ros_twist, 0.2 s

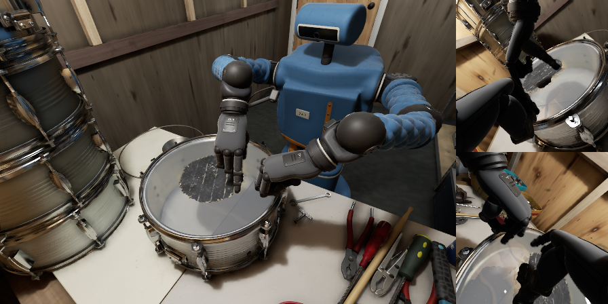R 777 -31 187, 3 2 -100, 95 32 3, 71, tips 17 -13 122, 29 105 124, 6 44 76, -13 40 67. L 783 59 166, 9 -17 -98, -49 85 -20, 0, tips 24 -44 81, 24 -49 124, 6 -44 75, -13 -40 67. Camera 1096 187 552, -62 -48 -62, -56 83 -7

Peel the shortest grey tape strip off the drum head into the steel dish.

right_twist: {linear: {x: 0.003, y: -0.001, z: -0.003}, angular: {x: -0.02, y: 0.00, z: 0.04}}
right_gripper: {position: 0.050}
right_thumb: {thumb_x: 0.000, thumb_y: 0.061, thumb_z: -0.010}
right_index: {index_x: -0.003, index_y: -0.048, index_z: 0.003}
right_middle: {middle_x: 0.000, middle_y: 0.000, middle_z: 0.000}
right_ring: {ring_x: 0.000, ring_y: 0.000, ring_z: 0.000}
left_twist: {linear: {x: 0.000, y: 0.000, z: 0.000}, angular: {x: 0.00, y: 0.00, z: 0.00}}
left_gripper: {position: 0.000}
left_thumb: {thumb_x: 0.000, thumb_y: 0.000, thumb_z: 0.000}
left_index: {index_x: 0.000, index_y: 0.000, index_z: 0.000}
left_middle: {middle_x: 0.000, middle_y: 0.000, middle_z: 0.000}
left_ring: {ring_x: 0.000, ring_y: 0.000, ring_z: 0.000}
